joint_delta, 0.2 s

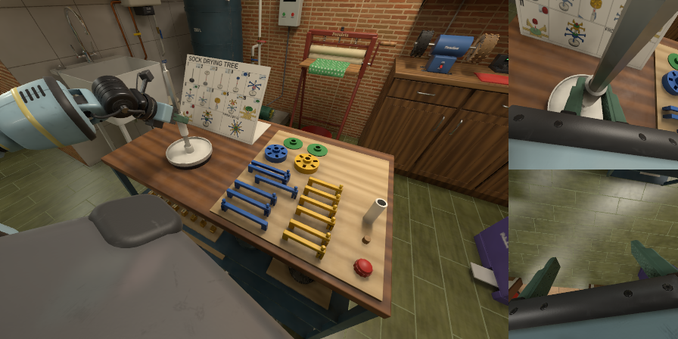R joints 155 80 -95 119 -69 113 -77, 366 -404 1082, 1 1 -100, 86 51 1, 110. L joints 127 106 -95 114 -113 46 30, 473 601 978, 75 17 -64, 23 -97 2, 25. Torso joints 378. Base. Head 39 44. Camera 188 51 1284, 56 46 -69, 63 -78 0

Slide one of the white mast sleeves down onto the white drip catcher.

R495500502501499499500500 L490498439493450440536475 T501 B500500500 E500500
